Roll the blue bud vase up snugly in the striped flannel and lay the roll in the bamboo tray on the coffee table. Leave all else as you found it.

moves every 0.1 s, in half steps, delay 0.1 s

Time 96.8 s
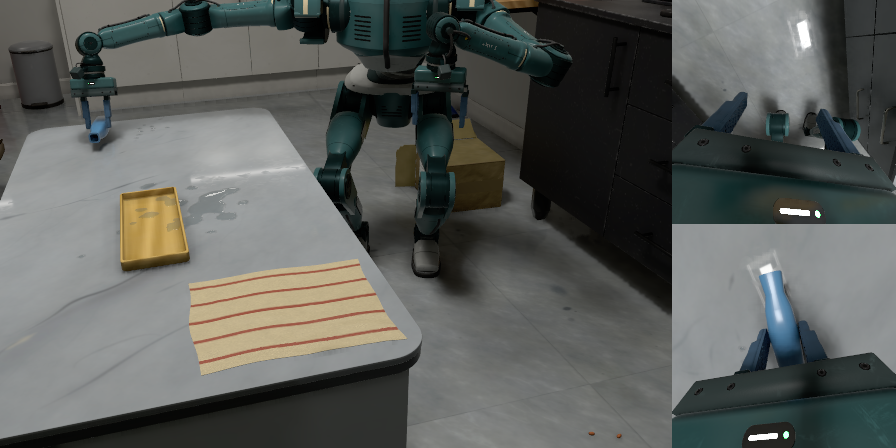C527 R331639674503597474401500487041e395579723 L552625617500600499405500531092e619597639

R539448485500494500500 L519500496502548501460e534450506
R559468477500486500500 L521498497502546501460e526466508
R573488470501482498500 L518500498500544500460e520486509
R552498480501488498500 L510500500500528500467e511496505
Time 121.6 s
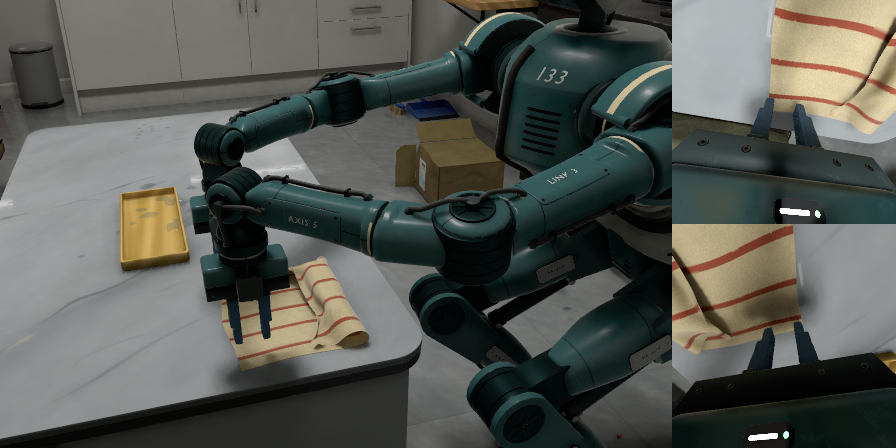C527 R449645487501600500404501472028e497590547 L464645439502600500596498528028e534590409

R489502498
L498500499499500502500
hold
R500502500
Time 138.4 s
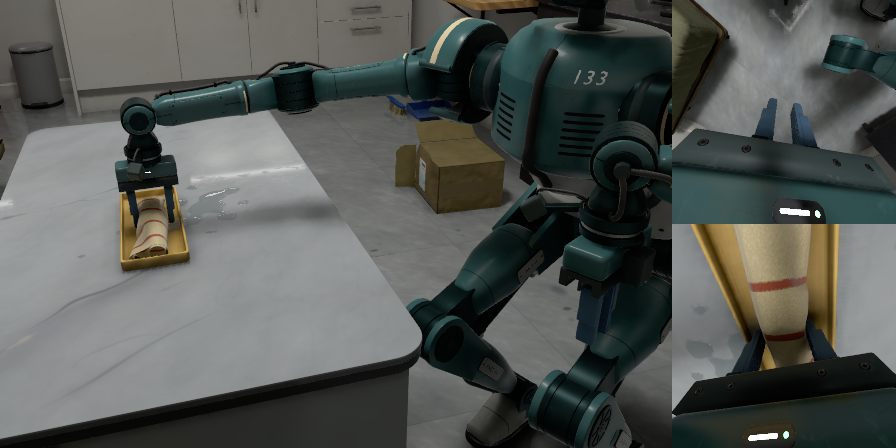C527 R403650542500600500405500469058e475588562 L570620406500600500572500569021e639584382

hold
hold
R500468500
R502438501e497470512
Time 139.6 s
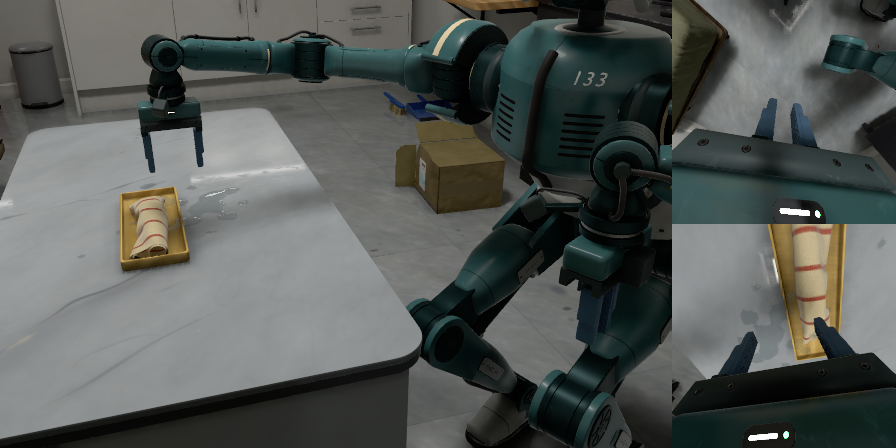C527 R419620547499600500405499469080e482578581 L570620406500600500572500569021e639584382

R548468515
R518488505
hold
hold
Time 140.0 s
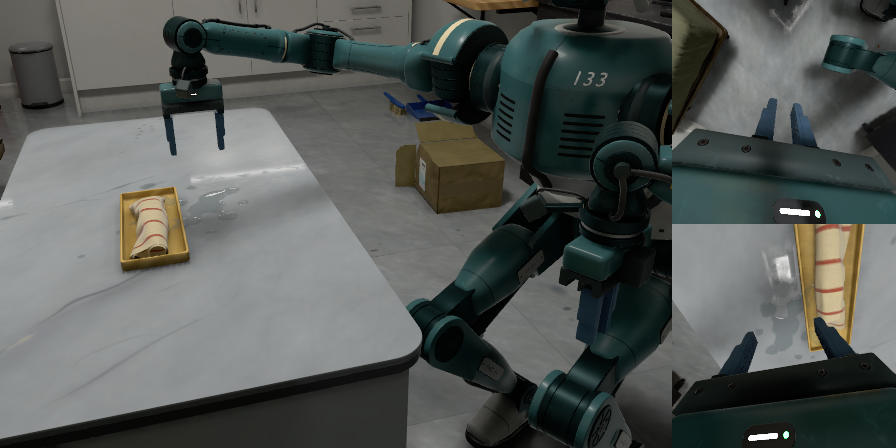C527 R427614549500600500405500469080e488576590 L570620406500600500572500569021e639584382

hold
hold
hold
hold
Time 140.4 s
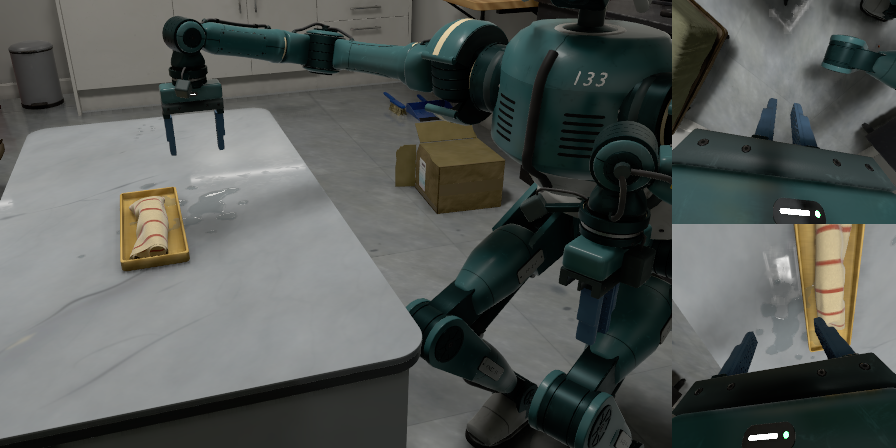C527 R427614549500600500405500469080e488576590 L570620406500600500572500569021e639584382

hold
hold
hold
hold
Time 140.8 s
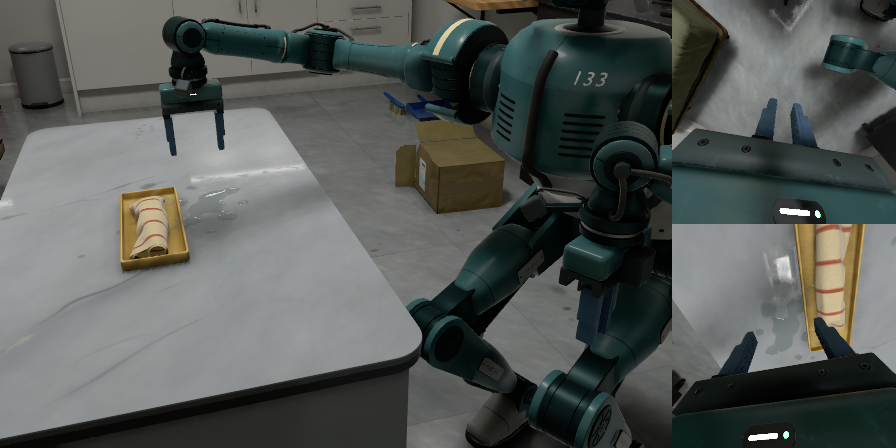C527 R427614549500600500405500469080e488576590 L570620406500600500572500569021e639584382

hold
hold
hold
hold
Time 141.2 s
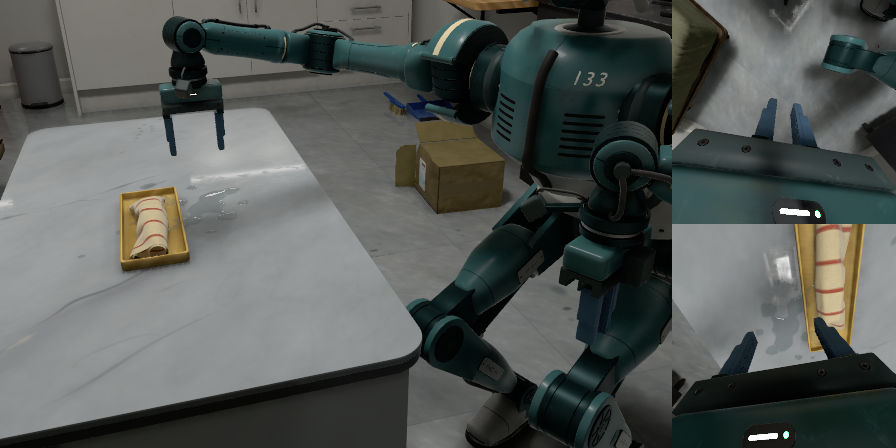C527 R427614549500600500405500469080e488576590 L570620406500600500572500569021e639584382

done
